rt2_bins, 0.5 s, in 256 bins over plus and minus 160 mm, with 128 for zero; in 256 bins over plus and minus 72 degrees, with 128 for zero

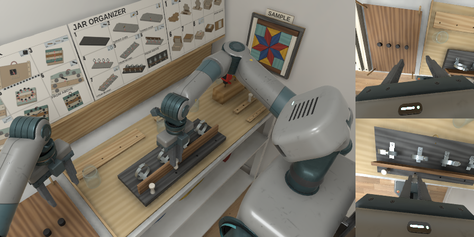R 447 -4 115, 0 0 -100, 0 -100 0, 19. L 564 356 185, 0 0 -100, 26 -97 0, 77. Base. Camera 13 413 887, 52 -51 -68, -70 -71 0

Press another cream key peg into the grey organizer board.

0 128 128 121 127 128 128 254 128 128 128 128 128 128 102 128 128 128
